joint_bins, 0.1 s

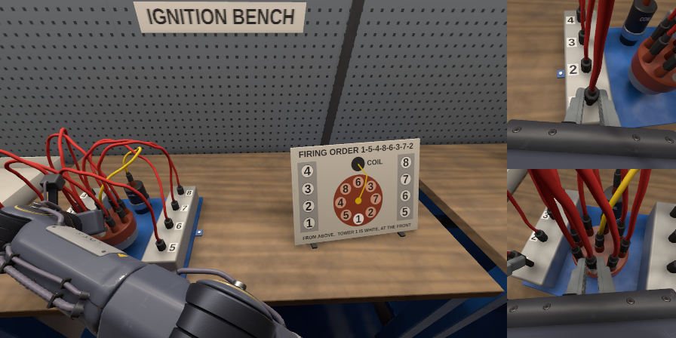R joints -80 66 -18 45 -25 59 56, 373 394 1027, 64 29 -71, 38 -92 -3, 14. L joints -35 -23 -76 97 3 49 -65, 350 548 990, 70 -9 -71, -12 -99 0, 19. Torso joints 404. Base. Camera 58 4 1433, 80 1 -60, 1 -100 0

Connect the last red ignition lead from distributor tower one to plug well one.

128 128 128 129 128 127 128 0 127 127 126 129 128 127 127 0 128 128 128 128
